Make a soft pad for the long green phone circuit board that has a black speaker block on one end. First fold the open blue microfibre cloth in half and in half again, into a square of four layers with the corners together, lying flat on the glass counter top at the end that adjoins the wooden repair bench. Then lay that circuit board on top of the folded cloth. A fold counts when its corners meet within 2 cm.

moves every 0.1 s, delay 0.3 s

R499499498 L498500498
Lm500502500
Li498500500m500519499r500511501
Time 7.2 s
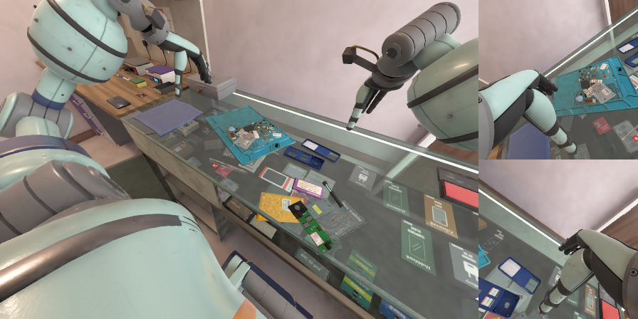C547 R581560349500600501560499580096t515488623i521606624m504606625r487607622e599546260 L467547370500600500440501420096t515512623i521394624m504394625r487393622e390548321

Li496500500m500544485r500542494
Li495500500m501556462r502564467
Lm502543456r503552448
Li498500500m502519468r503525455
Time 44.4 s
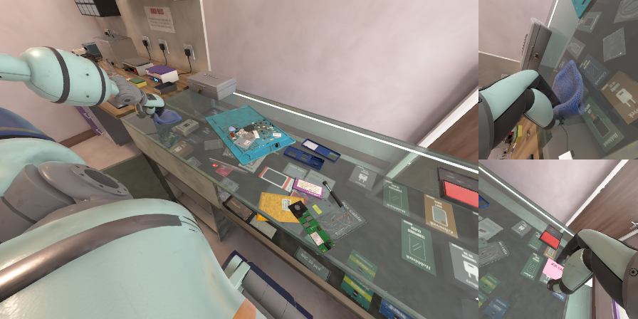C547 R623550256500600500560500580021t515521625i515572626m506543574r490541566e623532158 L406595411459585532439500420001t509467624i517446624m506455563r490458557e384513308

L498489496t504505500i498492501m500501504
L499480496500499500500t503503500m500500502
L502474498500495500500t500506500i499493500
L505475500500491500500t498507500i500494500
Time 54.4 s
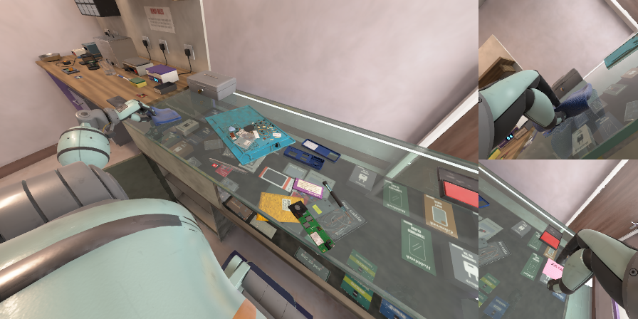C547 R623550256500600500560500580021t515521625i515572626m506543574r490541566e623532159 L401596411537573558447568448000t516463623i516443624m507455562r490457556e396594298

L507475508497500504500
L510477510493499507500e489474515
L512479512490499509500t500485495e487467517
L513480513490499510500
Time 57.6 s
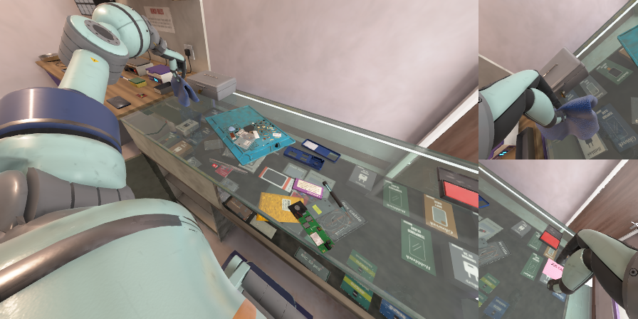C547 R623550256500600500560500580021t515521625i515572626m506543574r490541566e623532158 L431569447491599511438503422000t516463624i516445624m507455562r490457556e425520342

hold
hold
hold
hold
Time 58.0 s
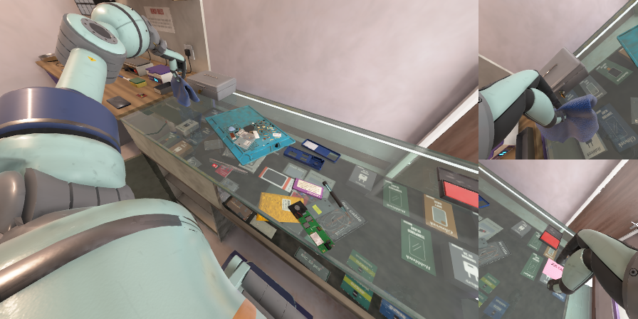C547 R623550256500600500560500580021t515521625i515572626m506543574r490541566e623532158 L432569447491599511438503422000t516463624i516445624m507455562r490457556e424520342

hold
hold
hold
hold
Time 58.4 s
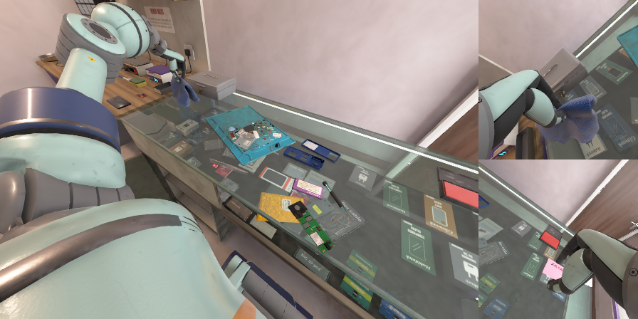C547 R623550256500600500560500580021t515521625i515572626m506543574r490541566e623532158 L431569447491599511438503422000t516463624i516445624m507455562r490457556e424520342

hold
hold
hold
hold
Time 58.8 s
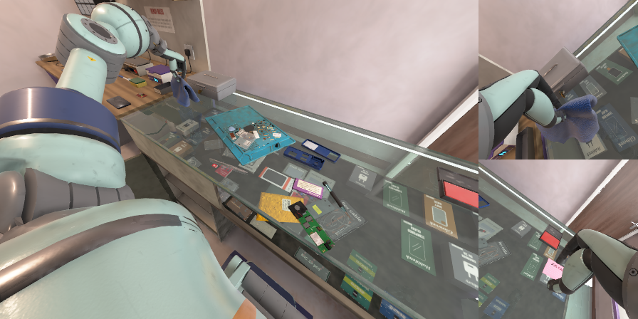C547 R623550256500600500560500580021t515521625i515572626m506543574r490541566e623532158 L431569447491599511438503422000t516463624i516445624m507455562r490457556e424520342

hold
L499499494503499498500
L498500494507499495500
L498501493510499493500e475505490
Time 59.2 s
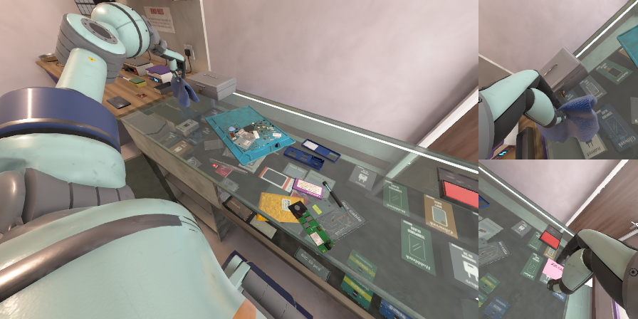C547 R623550256500600500560500580021t515521625i515572626m506543574r490541566e623532158 L431569447491599511438503422000t516463624i516445624m507455562r490457556e424520342

L498501494512499491500e473513490
L499502495513499490500e476517491
L499502495512499491500e480520492
L500501495512500491500
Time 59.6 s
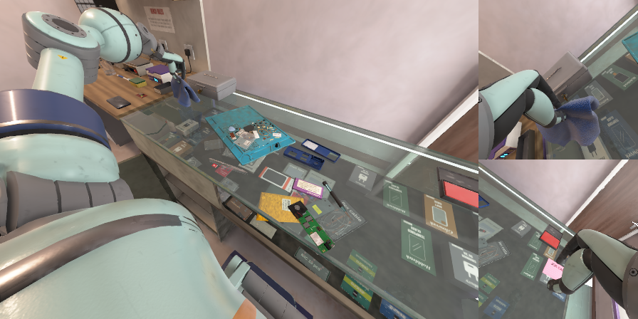C547 R623550256500600500560500580021t515521625i515572626m506543574r490541566e623532159 L432570447500597524440520422000t515462624i516444624m507455562r490457556e410520335

L499501494513500491500
L496504491512499491500
L492505487511499491500
L486508478508500493500
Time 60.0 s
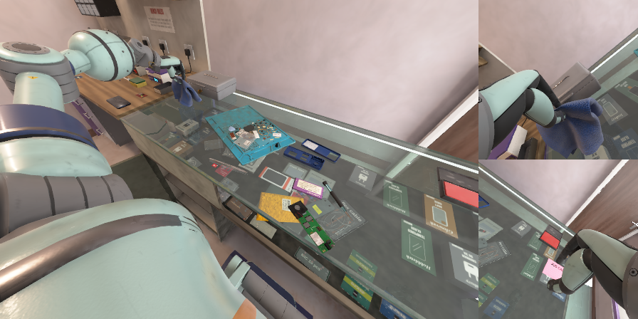C547 R623550256500600500560500580021t515521625i515572626m506543574r490541566e623532158 L432571447513590542444541428000t515462624i516444625m507455562r490457556e398530329

L481512469505500496500
L480513466502500499500i503515494
L481514466498501501500
L482514469495501503500
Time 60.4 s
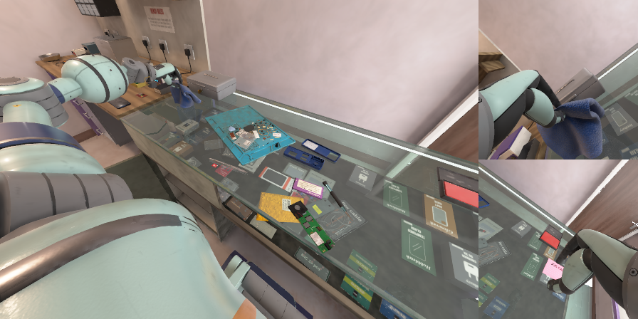C547 R623550256500600500560500580021t515521625i515572626m506543574r490541566e623532158 L427575441521582553450555433000t515461623i516444625m507455562r490457556e387543319

L482514471492500505500
L482513473491500506500e496506492
L482513475491500507500e499509495
L483513478492500506500
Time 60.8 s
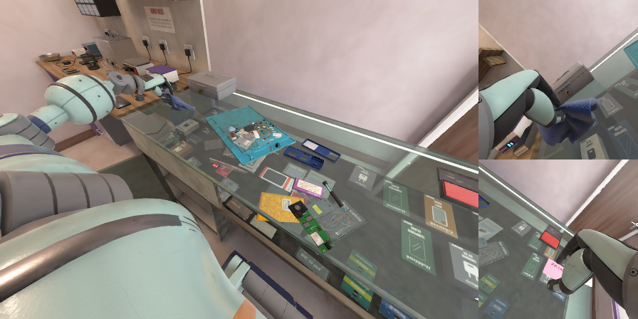C547 R623550256500600500560500580021t515521625i515572626m506543574r490541566e623532159 L417583428517587547448548430000t516461623i517444625m507455562r490457556e381553308

L486512480492500506500
L487514481492500506500
L488512482492500506500e502502504
L489511483492500505500e503504504
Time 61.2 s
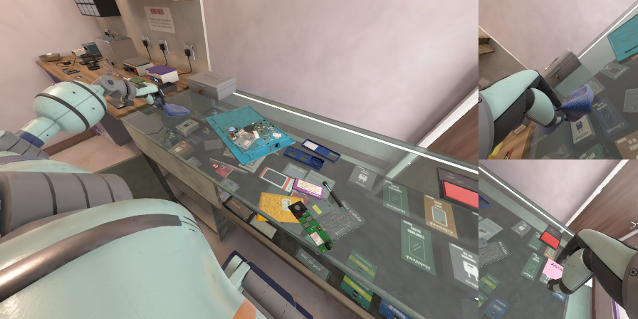C547 R623550256500600500560500580021t515521625i515572626m506543574r490541566e623532158 L410590419508593536444534425000t516462624i517444625m507455562r490457556e378558302

L491509487494501504500
L494505492
L498501496499500501500
hold
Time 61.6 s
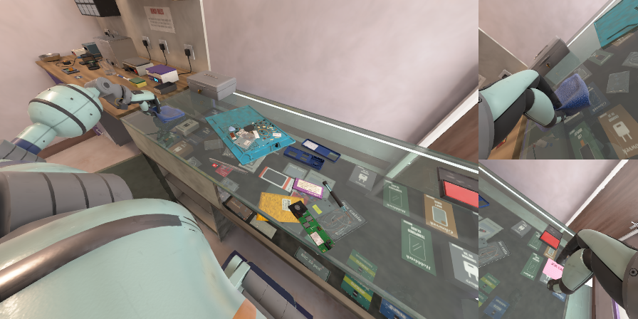C547 R623550256500600500560500580021t515521625i515572626m506543574r490541566e623532158 L405595412500597526441521422000t516462624i517445624m507455562r490457556e378561300

hold
hold
hold
L500499499
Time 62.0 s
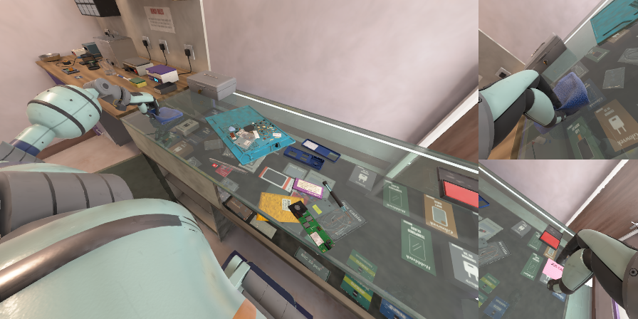C547 R623550256500600500560500580021t515521625i515572626m506543574r490541566e623532158 L404595411499597525441520422000t516462624i517445624m507455562r490457556e378561299

L500499500
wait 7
L501499498499501499500t501488496i501511496m500500502r500501502
L500498498t500498499i500501499m500502506r500501505
L499498497500500500500t499503500i498497501m500501507r500502509
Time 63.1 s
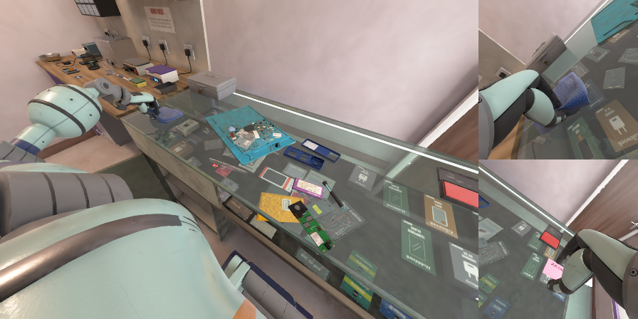C547 R623550256500600500560500580021t515521625i515572626m506543574r490541566e623532158 L404595412500597525441520422000t516462624i517445624m507455562r490457556e378561300

L499498497t499507500i498492501m499501508r500502508
L498497496t499505500i498495501r500501505
L498488496t500506500i499493500m500501504r500501503
L498478496t500502500i500498500m500500502r500500501
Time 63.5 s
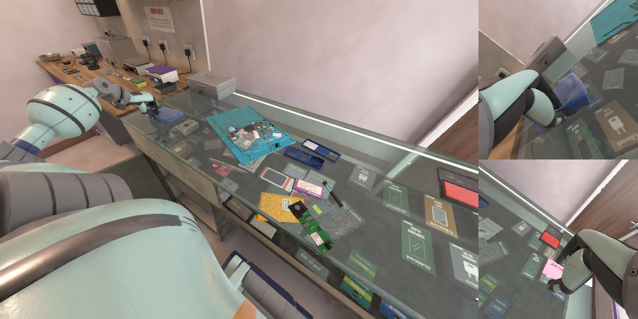C547 R623550256500600500560500580021t515521625i515572626m506543574r490541566e623532158 L404595411500597525441520422002t515466624i516441625m507456570r490459564e378561299

L499474498499497501500t501504500i500496500m500500502
L501476500499492502500t500506500i500494500
L504485503498487503500t500509500i500491500e505490515
L505493506497484504500t500510500i500489500e506488517
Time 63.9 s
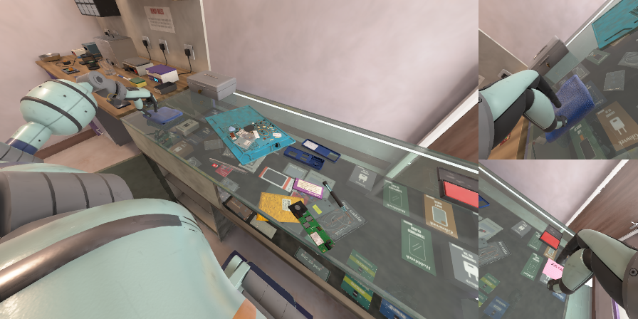C547 R623550256500600500560500580021t515521625i515572626m506543574r490541566e623532159 L403587410499597524442519421009t515471624i515436625m506457574r490460566e378560299

L505496507497483505500
L505498507497483505500
L505497507497483504500
L505497506498483504500
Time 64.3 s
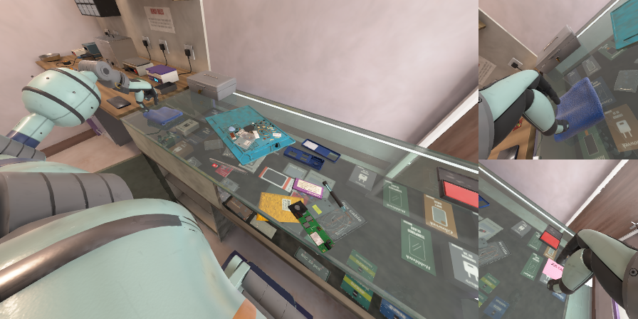C547 R623550256500600500560500580021t515521625i515572626m506543574r490541566e623532158 L405583412488597519460513409025t515481624i515425625m506456575r490460566e379557303

L505497506498483505500
L505497507497483505500
L505497507497483505500
L505497507497483504500
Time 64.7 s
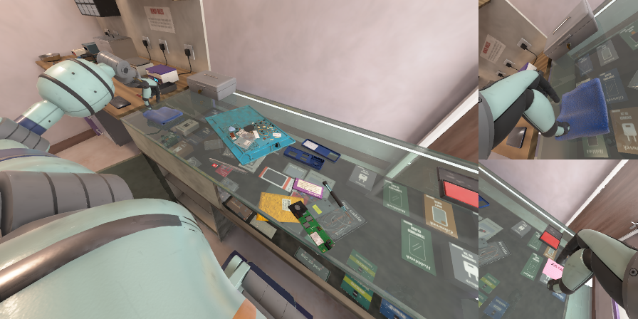C547 R623550256500600500560500580021t515521625i515572626m506543574r490541566e623532159 L407582415478597511484508402027t515482624i515423625m506456575r490460566e381551309

L505496507498483504500
L505496506498483505500
L505497506497483505500
L504497507497483505500e536464532
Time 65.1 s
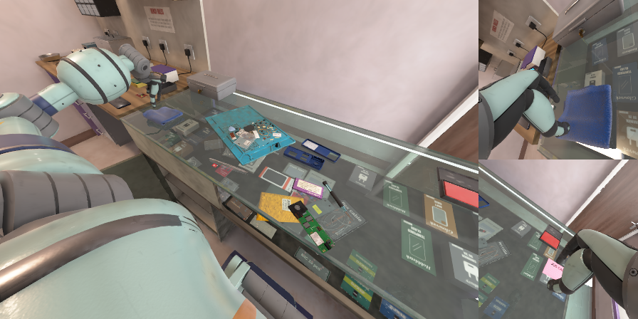C547 R623550256500600500560500580021t515521625i515572626m506543574r490541566e623532158 L409581419470595500510503401027t515482624i515423625m506456575r490460566e387542318

L503497507497483505500e540464531
L503495506497483504500e545466531
L504496506497483504500e550471530
L503496506498483505500e553480530
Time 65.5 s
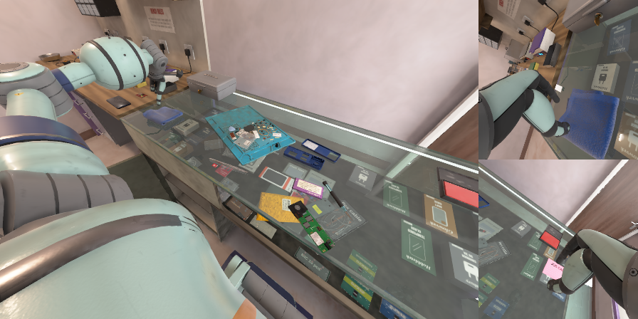C547 R623550256500600500560500580021t515521625i515572626m506543574r490541566e623532158 L411580422465593487535500406027t515482624i515423625m506456575r490460566e398530328

L503497505498483505500e556488529
L503498504497485504500e557495526
L503496503498489503500
L501497500499492502500
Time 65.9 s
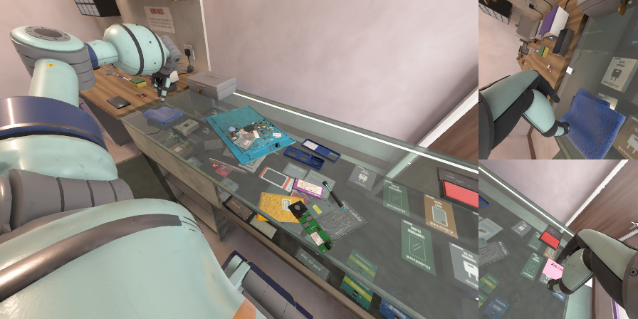C547 R623550256500600500560500580021t515521625i515572626m506543574r490541566e623532158 L413579425464590474558500419027t515482624i515423625m506456575r490460566e414521338

L499498497
L498499497500499501500
hold
L499498496500500500500
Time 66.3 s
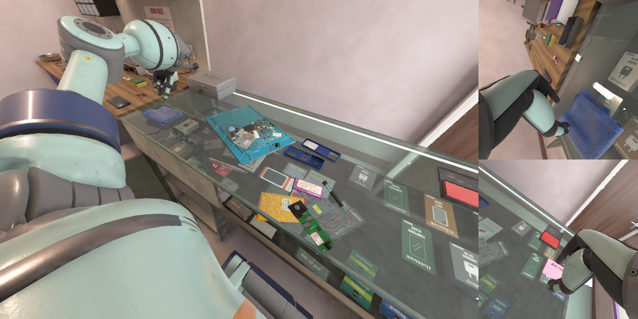C547 R623549256500600500560500580021t515521625i515572626m506543574r490541566e623532158 L414578427465588467568500427027t515482624i515423625m506456575r490460566e425521342

L499498496
Lt500499500i500502500
L497499495502504499500t500495500i500505500
L496498493504508499500
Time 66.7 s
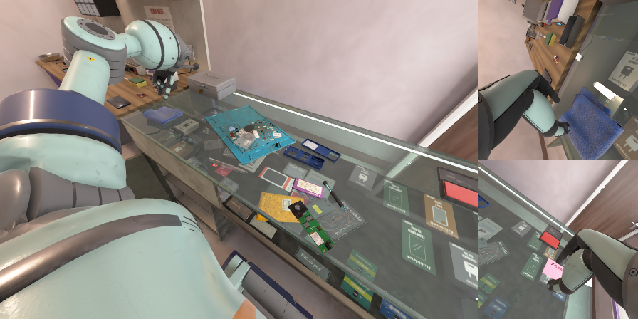C547 R623549256500600500560500580021t515521625i515572626m506543574r490541566e623532158 L414578427465588467568500427027t515482624i515423625m506456575r490460566e425521342

L493497489506512498500t500497500m500500499
L493498487507515497500t500492499i500508499m500500497r500500498
L493498487507516497500t500500501i500501500m500500499r501500500
L493498487507517497500t500496500i500506499
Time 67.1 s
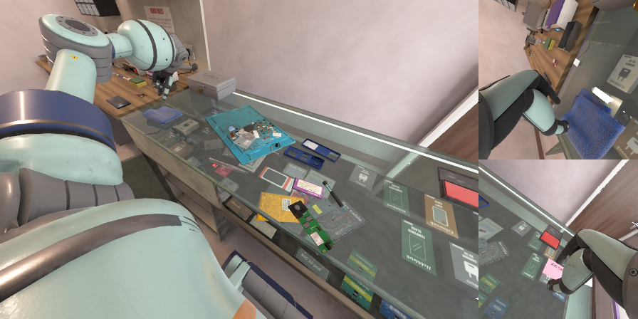C547 R623549256500600500560500580021t515521625i515572626m506543574r490541566e623532158 L413578425463590476560503420021t515478624i516428625m506457574r490460566e414519337

L493499486507517497500t500503500i500497500m500500502r500500501
L493499486507517497500t500502500i499498500
L493498486508517497500
L493499487508517497500
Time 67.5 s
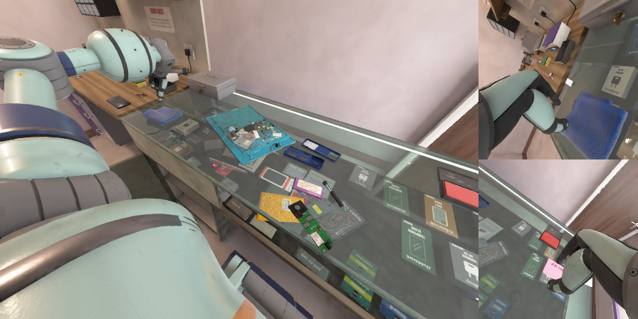C547 R623549256500600500560500580021t515521625i515572626m506543574r490541566e623532159 L411578421464593496538511408015t515475624i516432625m506457573r491460566e395529326

L493500487507517497500e489541480
L494500488507517497500e493533481
L494501488507517497500e496531481
L494502488508517496500e498529481
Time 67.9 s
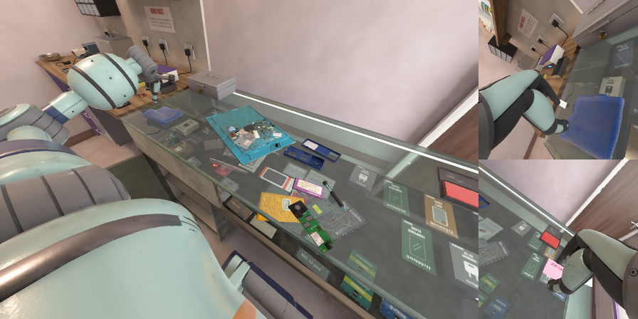C547 R623549256500600500560500580021t515521625i515572626m506543574r490541566e623532159 L409577417469594516514521403020t515478624i515429625m506457574r490460566e385556313

L493504488509516495500e498526479
L492506489509515494500
L492508489509515493500
L492509489509515493500
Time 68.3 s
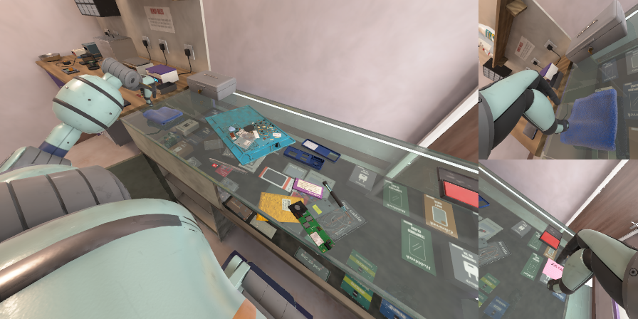C547 R623550256500600500560500580021t515521625i515572626m506543574r490541566e623532159 L406578413481592534491533406020t515478624i515429625m506457574r490460566e383573301

L492510489509515493500
L492510489509515493500
L491510489510515493500
L491509490510515493500
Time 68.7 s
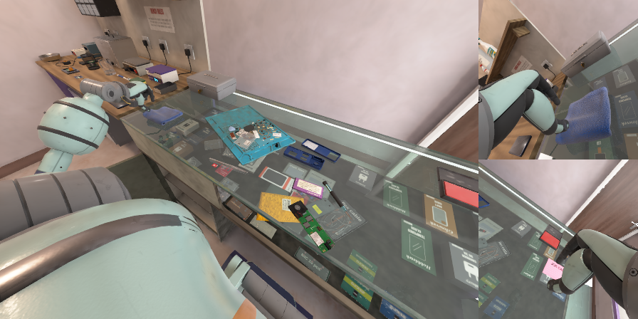C547 R623549256500600500560500580021t515521625i515572626m506543574r490541566e623532159 L404582410499587549475547415020t515478624i515429625m506457574r490460566e383582290

L492509490509515493500
L492508491508514494500
L494506493507511495500
L496503495505507497500
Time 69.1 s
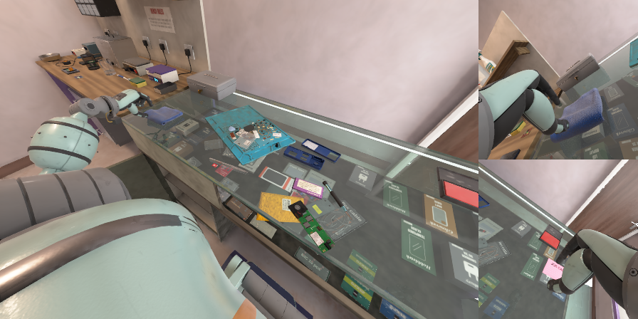C547 R623549256500600500560500580021t515521625i515572626m506543574r490541566e623532159 L401586406520579558463561430020t515478624i515429625m506457574r490460566e385588284

L498501497503504499500
hold
hold
L501499501496500501500t500502500i500498500
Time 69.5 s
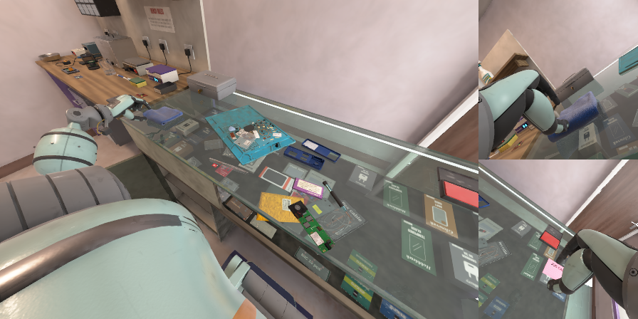C547 R623549256500600500560500580021t515521625i515572626m506543574r490541566e623532159 L400588404530573562458568440020t515478624i515429625m506457574r490460566e388593284

L503499502493500504500t500505500i500494500
L503497504490500506500t500509500i500491500
L504497505487500508500t500511500i500489500
L504497506486501509500t500512500i500489500
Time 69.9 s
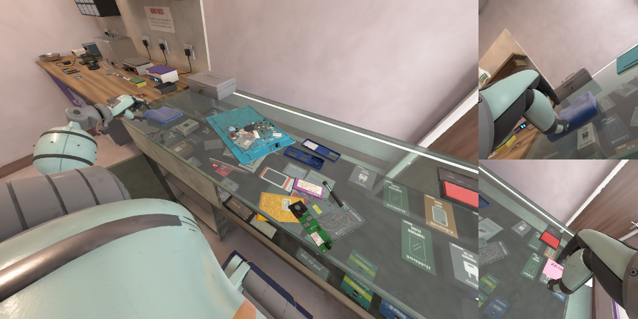C547 R623549256500600500560500580021t515521625i515572626m506543574r490541566e623532159 L400588405528577558457564437022t515479624i515427625m506457574r490460566e387590285

L505498506486501509500e488462524
L505497506485500509500
L504497506486500509500
L504498505487501508500
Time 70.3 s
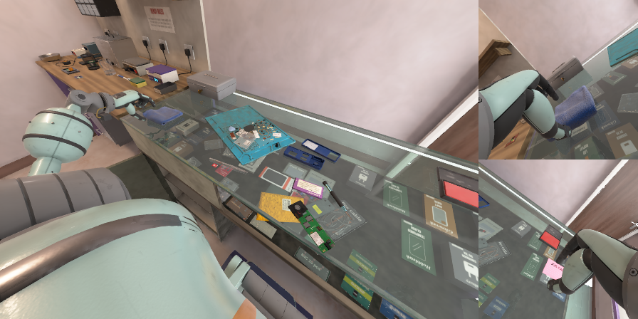C547 R623549256500600500560500580021t515521625i515572626m506543574r490541566e623532159 L402587407518590541449544426042t515492624i515414625m506457574r490460566e381577291

L504500504488501507500
L503504503491500506500
L502508502494500504500
L502512501494500504500
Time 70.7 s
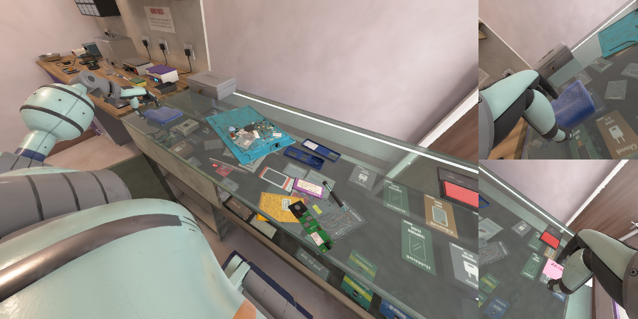C547 R623549256500600500560500580021t515521625i515572626m506543574r490541566e623532159 L404587409507597522444522420044t515494624i515413625m506457574r490460566e379565300

L502512502494500504500
L502512501495500504500
L502510500496500503500
L501505499
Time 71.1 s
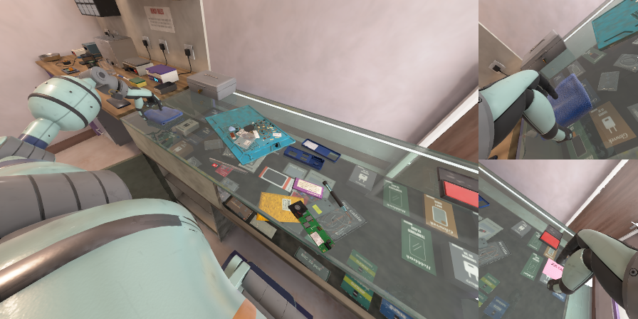C547 R623549256500600500560500580021t515521625i515572626m506543574r490541566e623532159 L404592410500599512443510418044t515494624i515413625m506457574r490460566e380560305

hold
hold
hold
L500500498i500499500
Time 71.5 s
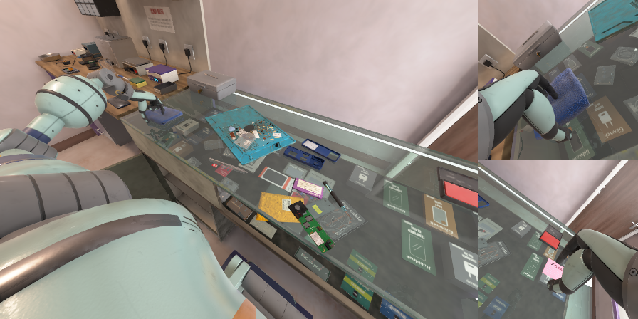C547 R623549256500600500560500580021t515521625i515572626m506543574r490541566e623532159 L405595411497600508443505418044t515494624i515413625m506457574r490460566e381559306

L500502498500501500500t500502500i500498500
L499504498
L499504498
L500505498i500499500
L500505498
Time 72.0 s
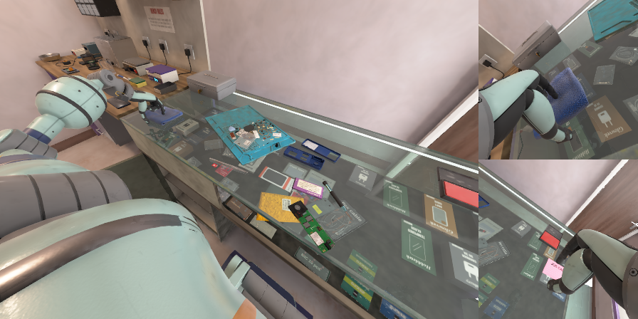C547 R623549256500600500560500580021t515521625i515572626m506543574r490541566e623532159 L404596411497600508443505418046t515495624i515412625m506457574r490460566e381559306

L500505498
L500498498i500499500
hold
L500499499
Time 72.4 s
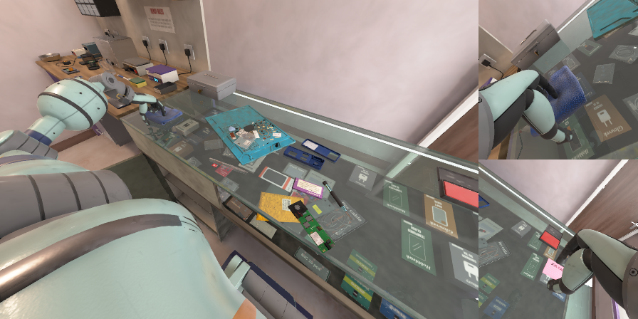C547 R623549256500600500560500580021t515521625i515572626m506543574r490541566e623532159 L404598411497600509443506418047t515496624i515411625m506457574r490460566e381560306

hold
hold
hold
L498500495t500502500i500497500
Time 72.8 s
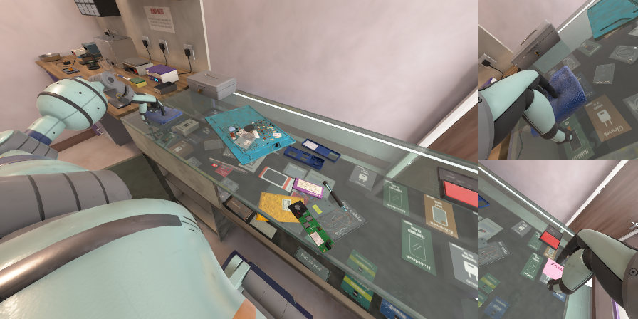C547 R623549256500600500560500580021t515521625i515572626m506543574r490541566e623532159 L404597411497600508443505418047t515496624i515411625m506457574r490460566e381559306

L493500488
L488500481i501498500
L484501478499500500500
L484501477i501500501
L484501478i500501501
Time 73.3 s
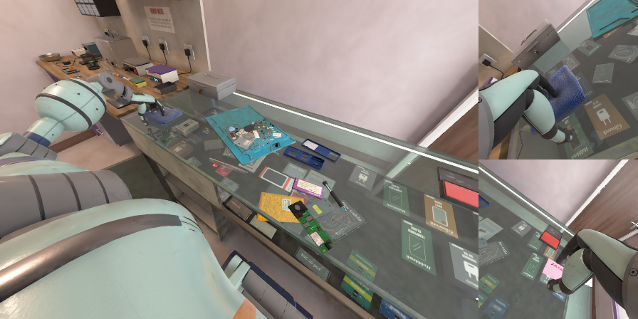C547 R623550256500600500560500580021t515521625i515572626m506543574r490541566e623532158 L402597408497600508443505418050t515497624i515407625m506457574r490460566e380563302

L484501478i500502501
L484501477i500504500
L484501479i500504500
L486501482i500504500
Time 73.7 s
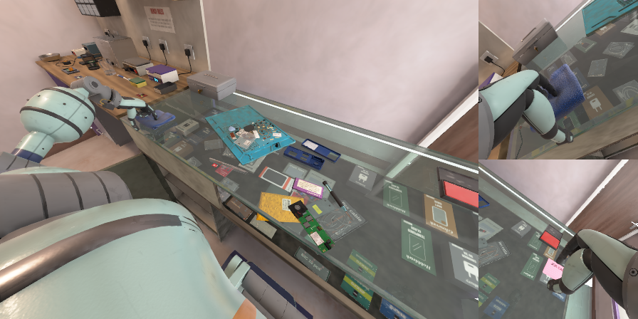C547 R623549256500600500560500580021t515521625i515572626m506543574r490541566e623532159 L395598398497600508443505418051t515497624i515405626m506457574r490460566e378568294

L490501487
L495501493i500503500
hold
Li500503500
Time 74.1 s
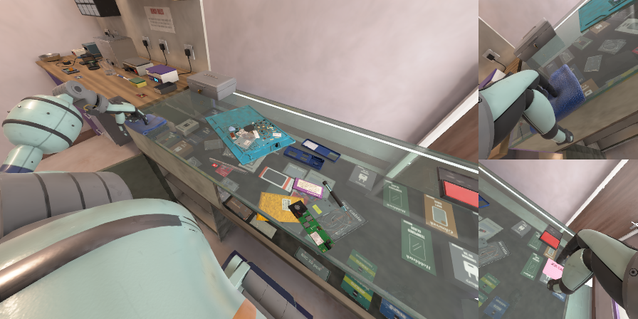C547 R623549256500600500560500580021t515521625i515572626m506543574r490541566e623532159 L389598390497600508443505418050t515498624i515408625m506457574r490460566e377572288

hold
L499496499500501500500t500502500i500500501
L499485499503501498500i501499501
L498478498507501495500t500497500i500505500
